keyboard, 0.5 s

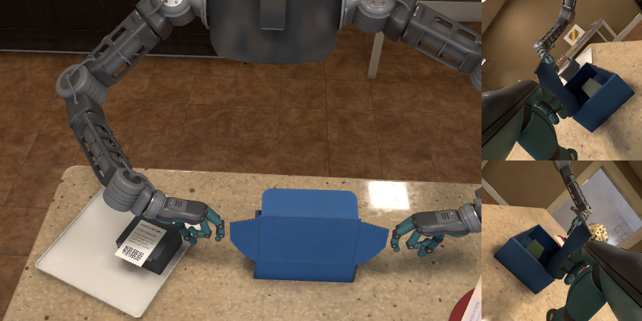R -102 1013 695, 34 92 -21, 94 -34 2, 46, tips 15 16 124, 24 78 125, 6 78 125, -10 40 66. L 360 1011 658, -36 92 -17, 93 34 -13, 47, tips 15 -16 124, 23 -78 125, 6 -78 126, -10 -40 66. Base. Camera 1150, -1 74 68, 100 2 0

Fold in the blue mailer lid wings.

R> d24 f2 w8 q1 L> a17 f3 w18 x1
